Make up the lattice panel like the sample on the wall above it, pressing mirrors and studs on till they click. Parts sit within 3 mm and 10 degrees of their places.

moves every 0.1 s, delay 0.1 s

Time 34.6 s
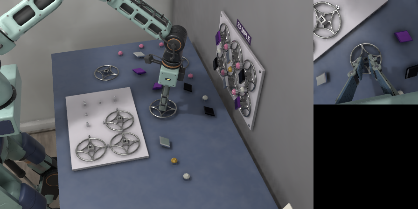C542 R503739522487599503515499599017e436625530

R470469490500492500500
R457481485499492501500e470466500
R450492482499492501500e470469499
R447497482500492501500e471470495
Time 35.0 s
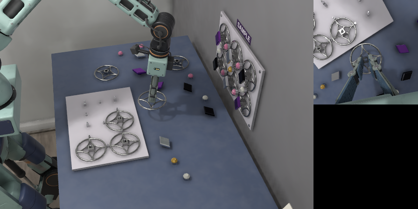C542 R488728517487599501504499600017e423609529

R447499482500492501500
R447500482499492501500
R447501482499492501500
R447500481500492501500
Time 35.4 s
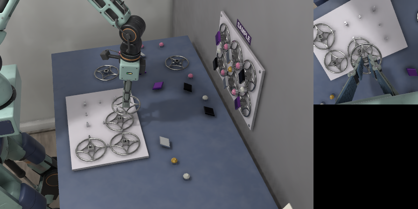C542 R465728509488599500492499600017e411597523

R447501481500492501500
R450504483499492501500e478484488
R460510487499493501500e488492494
R471515490499495501500e500499497
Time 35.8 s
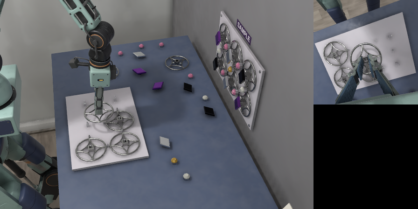C542 R443730502488599498480499598017e402590517

R486515494e507504501
R495511498e508505503
Re505503502
R500501500
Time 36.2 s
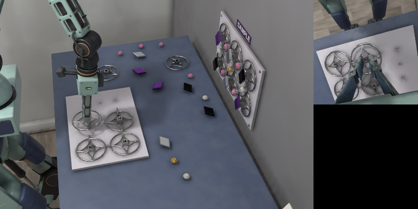C542 R438735500487599497477500597017e404591518

R501500500
hold
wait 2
R500501500
R500503500
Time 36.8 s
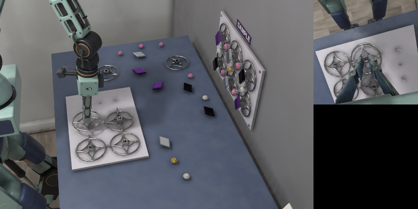C542 R438735500487599497477500597017e405591518

R500505500
R500506500
R500506500
R500505500
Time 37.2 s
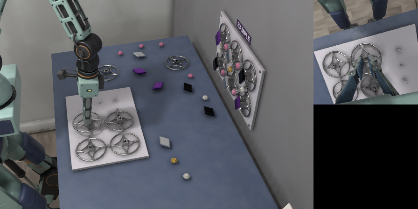C542 R438738500487599497477500597017e407592518

R500505500
R500505500
R500506500
R500506500
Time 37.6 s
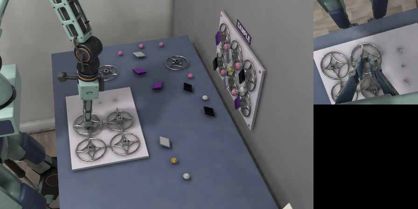C542 R438740500487599497477500597017e409594519

R500505500
R501503500
hold
hold
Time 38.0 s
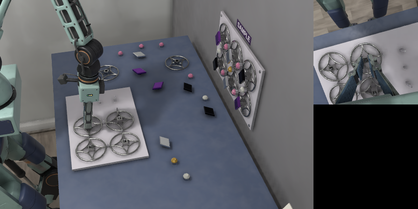C542 R438742500487599497477500597017e411595519

hold
R500501500500500500511
hold
hold
hold
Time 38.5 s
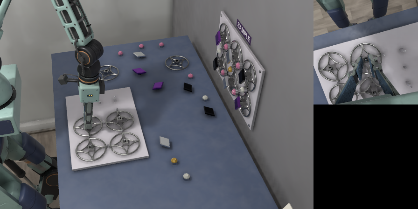C542 R438742500487599497477500597028e411595519

R500494500
R500483500
R501477510500502499504
R502479529500505499500
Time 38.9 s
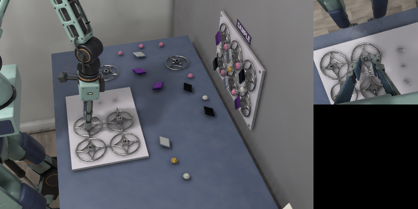C542 R438737500487599497477500597029e405591518

R504486547500508498500e474497517
R505494558500510497500
R506499562500511497500
R506500562500512497500
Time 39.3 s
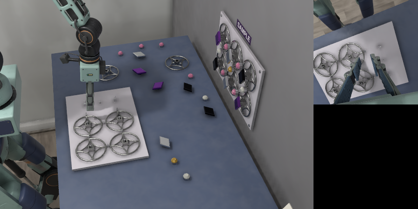C542 R440732521491600499489500599033e395591527

R506500563500512497500
R506500563501511497500
R506500562501511497500e486515528
R506500562501511497500e485517530
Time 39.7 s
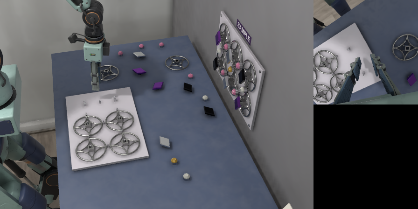C542 R442732548494600500507501600033e389597539

R506503561501511497500
R506508561501511497500
R505515549501509497500
R503519528501507498500
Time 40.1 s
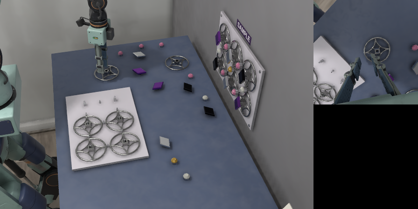C542 R445734574498600500522500597033e385607552

R502516511501504498500
R502508502
hold
hold
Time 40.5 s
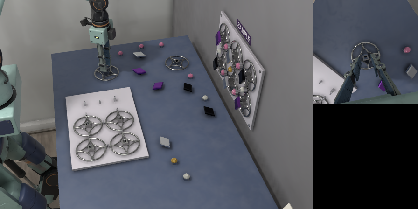C542 R445739579500600500527500596033e386610555

hold
hold
R500503500
R500506500
